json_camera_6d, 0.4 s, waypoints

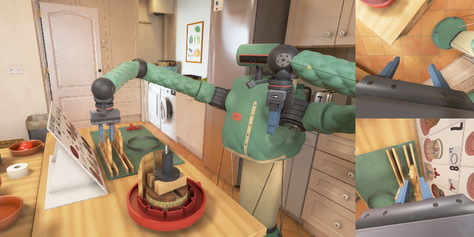R -294 84 908, -2 96 28, -88 11 -45, 26. L 307 27 703, -2 96 28, 53 -23 82, 76. Base. Camera 476, 2 -96 -28
{"right": {"position": [-0.294, 0.084, 0.908], "rotation": [0.466, 0.255, -0.847, -0.885, 0.110, -0.453], "gripper": 0.026}, "left": {"position": [0.307, 0.027, 0.703], "rotation": [-0.849, -0.165, 0.503, 0.528, -0.227, 0.818], "gripper": 0.076}, "base": [0.000, 0.000, 0.000]}

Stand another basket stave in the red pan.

{"right": {"position": [-0.294, 0.084, 0.908], "rotation": [0.477, 0.259, -0.840, -0.879, 0.112, -0.464], "gripper": 0.000}, "left": {"position": [0.306, 0.026, 0.703], "rotation": [-0.849, -0.168, 0.502, 0.528, -0.230, 0.817], "gripper": 0.076}, "base": [0.000, 0.000, -0.001]}
